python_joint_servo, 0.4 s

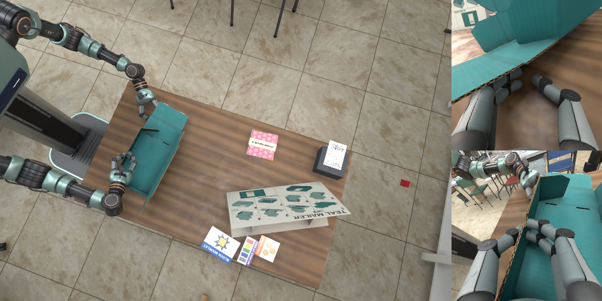R joints 38 -6 51 59 -108 7, 520 18 99, -37 83 -41, 92 29 -26, 0, tips 0 -9 144, 12 7 145, -12 4 145. L joints -10 25 95 87 -44 4, 517 224 18, 66 -64 -39, -74 -64 -20, 15, tips 0 17 146, 12 -16 147, -12 -15 146. Torso joints 710. Base. Camera 1028 -61 1327, -11 22 -97, 90 43 -1
right.servo_j([0.669, -0.111, 0.893, 1.032, -1.885, 0.128])
right.gripper.move(0.000)
right.move_thumb(0.000, -0.009, 0.144)
right.move_index(0.012, 0.007, 0.145)
right.move_middle(-0.012, 0.004, 0.145)
left.servo_j([-0.174, 0.431, 1.659, 1.511, -0.767, 0.073])
left.gripper.move(0.015)
left.move_thumb(0.000, 0.017, 0.146)
left.move_index(0.012, -0.016, 0.147)
left.move_middle(-0.012, -0.015, 0.146)
torso.move(0.710)
base.move(0.000, 0.000, 0.000)

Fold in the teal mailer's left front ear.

right.servo_j([0.512, -0.123, 1.101, 0.953, -1.824, -0.034])
right.move_thumb(0.000, 0.021, 0.125)
right.move_index(0.012, -0.015, 0.133)
right.move_middle(-0.012, -0.018, 0.133)
left.servo_j([-0.096, 0.424, 1.546, 1.643, -0.842, -0.053])
left.gripper.move(0.023)
left.move_thumb(0.000, 0.020, 0.146)
left.move_index(0.012, -0.021, 0.147)
left.move_middle(-0.012, -0.022, 0.147)
